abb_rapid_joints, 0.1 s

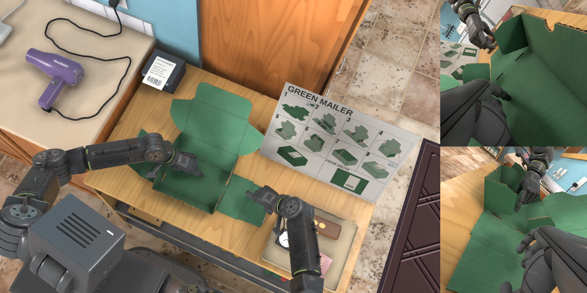R joints 29 55 -52 85 103 -52 -72, 454 -247 806, 0 11 -99, 26 96 10, 30, tips 13 10 91, 13 69 92, 5 36 62, -8 33 56, -18 33 50. L joints 38 27 -66 88 61 -50 -37, 465 10 791, 11 1 -99, -15 99 -1, 63, tips 12 13 102, 13 -89 104, 5 -37 62, -8 -34 55, -18 -33 50. Torso joints 774. Base. Camera 86 -252 2230, 33 13 -94, 41 -91 2
T_ROB_R: MoveAbsJ [29.2,55.0,-51.8,85.5,103.3,-52.3,-71.5], vmax, fine, tool0;
T_ROB_R: g_MoveTo 30.1;
T_ROB_R: Set_thumb [12.9,10.0,90.7];
T_ROB_R: Set_index [12.8,68.9,91.7];
T_ROB_R: Set_middle [5.3,36.5,62.2];
T_ROB_R: Set_ring [-8.4,33.5,55.9];
T_ROB_R: Set_little [-18.3,32.6,50.2];
T_ROB_L: MoveAbsJ [37.7,26.6,-65.5,87.8,61.1,-49.5,-37.1], vmax, fine, tool0;
T_ROB_L: g_MoveTo 63.0;
T_ROB_L: Set_thumb [12.4,12.8,101.8];
T_ROB_L: Set_index [12.8,-89.0,103.6];
T_ROB_L: Set_middle [5.3,-36.5,62.0];
T_ROB_L: Set_ring [-8.3,-33.8,55.3];
T_ROB_L: Set_little [-17.9,-32.7,50.2];
Set_torso [773.6];
Set_base [0.0,0.0,0.0];

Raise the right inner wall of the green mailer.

T_ROB_R: MoveAbsJ [29.6,54.0,-49.9,79.5,107.7,-58.0,-83.5], vmax, fine, tool0;
T_ROB_R: g_MoveTo 30.3;
T_ROB_R: Set_thumb [12.6,9.8,90.5];
T_ROB_R: Set_index [12.9,68.8,91.7];
T_ROB_R: Set_middle [5.3,36.5,62.3];
T_ROB_R: Set_ring [-8.6,33.6,55.2];
T_ROB_R: Set_little [-18.0,32.6,49.9];
T_ROB_L: MoveAbsJ [37.3,26.3,-65.8,86.1,61.7,-48.9,-38.5], vmax, fine, tool0;
T_ROB_L: g_MoveTo 47.9;
T_ROB_L: Set_thumb [12.5,6.5,103.1];
T_ROB_L: Set_index [14.9,-75.0,107.1];
T_ROB_L: Set_middle [5.0,-36.7,61.4];
T_ROB_L: Set_little [-17.5,-32.9,49.6];
